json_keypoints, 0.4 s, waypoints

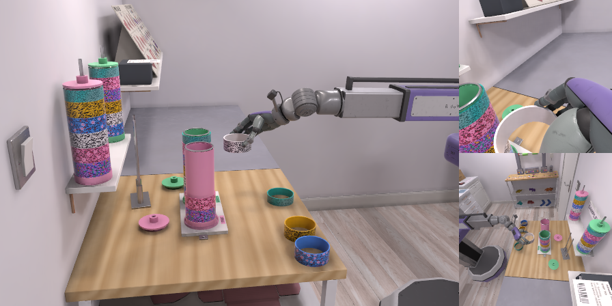R 868 -62 210, 71 16 -69, 21 -98 0, 82, tips 15 -1 122, 21 96 121, 4 95 123, -13 92 120, -28 92 103. Base. Camera 1069 1163 611, -13 -93 -34, -99 14 0
{"arm": {"points": [782.7, -80.9, 292.5, 857.2, -12.5, 210.2, 878.9, -111.9, 210.2], "thumb": [14.5, -0.8, 122.4], "index": [21.0, 96.5, 121.2], "middle": [3.7, 95.3, 123.1], "ring": [-12.5, 92.2, 119.8], "little": [-28.2, 92.1, 102.8]}, "base": [0.0, 0.0, 0.000]}

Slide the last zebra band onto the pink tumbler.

{"arm": {"points": [816.0, -19.4, 361.3, 892.2, 42.0, 279.3, 910.9, -42.8, 279.3], "thumb": [16.0, 13.1, 123.2], "index": [20.4, 86.5, 123.1], "middle": [3.9, 93.5, 123.2], "ring": [-12.6, 92.8, 119.9]}, "base": [0.1, 0.2, 0.000]}
